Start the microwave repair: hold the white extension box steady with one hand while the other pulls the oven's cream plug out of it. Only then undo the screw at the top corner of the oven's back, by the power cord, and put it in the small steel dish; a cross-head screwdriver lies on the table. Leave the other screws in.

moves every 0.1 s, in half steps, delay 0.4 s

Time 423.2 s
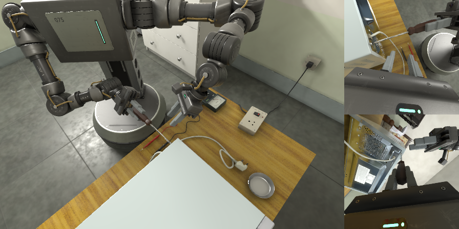C554 R461638345567498426561445557022e356659382 L488637339439577480479508597035e556580409

R504498498425500575500
R505498496425500575500
R505500496425500575500
R505500496425500575500
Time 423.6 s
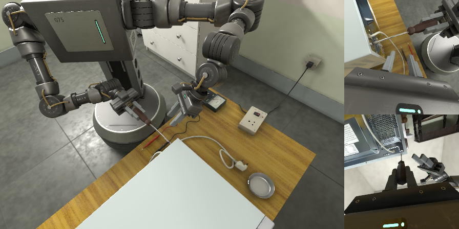C554 R461638345569497428572508569022e355655376 L488637339439577480479508597035e556580409

R505498496425500575500
R506498494424500577500
R506498494424500577500
R506500494425500575500
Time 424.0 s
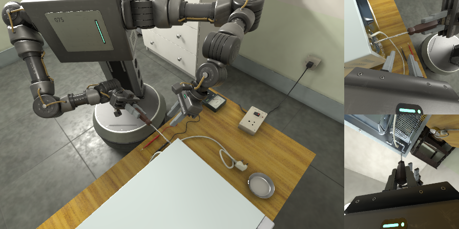C554 R461638345570498429549574546022e356648369 L488637339439577480479508597035e556580409

R506500494441500559500
R506498494469500531500
R506498494
hold
